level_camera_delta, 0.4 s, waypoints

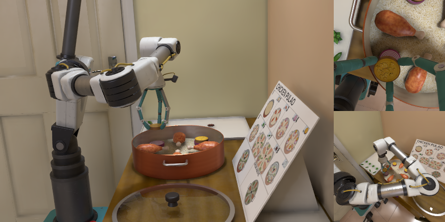R -66 437 1462, 0 100 0, -24 0 -97, 46, tips 0 -32 199, 21 12 199, -28 17 199. Base. Camera 549, -2 25 97, 100 7 0

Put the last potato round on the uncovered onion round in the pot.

R499506494499499500486t500505498i493496498m506496498 B500500500
